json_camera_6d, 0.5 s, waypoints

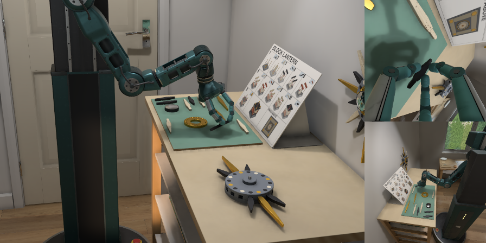R 152 -5 1782, 45 89 -9, 32 -25 -91, 19, tips 0 -19 152, 15 8 152, -16 9 152. Base. Camera 742, 2 -92 -39
{"arm": {"position": [0.152, -0.005, 1.782], "rotation": [0.834, -0.382, 0.398, 0.321, -0.250, -0.913], "gripper": 0.019, "thumb": [0.000, -0.019, 0.152], "index": [0.015, 0.008, 0.152], "middle": [-0.016, 0.009, 0.152]}, "base": [0.000, 0.000, 0.000]}

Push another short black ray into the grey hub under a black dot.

{"arm": {"position": [0.137, 0.038, 1.690], "rotation": [0.331, -0.293, 0.897, 0.692, -0.572, -0.441], "gripper": 0.004, "thumb": [0.000, -0.015, 0.151], "index": [0.014, 0.007, 0.152], "middle": [-0.014, 0.006, 0.151]}, "base": [0.000, 0.000, 0.000]}
